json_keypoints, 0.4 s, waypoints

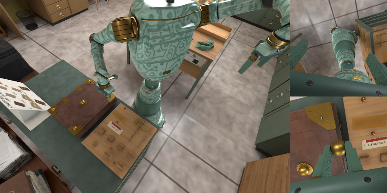R 83 -399 189, 0 0 -100, 85 52 0, 25. L 444 194 598, 0 0 -100, 0 -100 0, 110. Base. Camera 638 -447 1008, -46 29 -84, 41 91 8
{"right": {"points": [83.3, -398.8, 309.1, 63.9, -410.3, 189.2, 101.9, -387.1, 189.1]}, "left": {"points": [443.7, 195.0, 718.4, 444.3, 129.5, 598.7, 444.3, 259.5, 598.1]}, "base": [0.0, 0.0, 0.000]}

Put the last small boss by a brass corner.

{"right": {"points": [32.1, -380.3, 245.2, 27.1, -388.8, 125.2, 36.8, -371.3, 125.2]}, "left": {"points": [443.6, 194.8, 718.5, 444.4, 129.3, 598.8, 444.3, 259.3, 598.1]}}
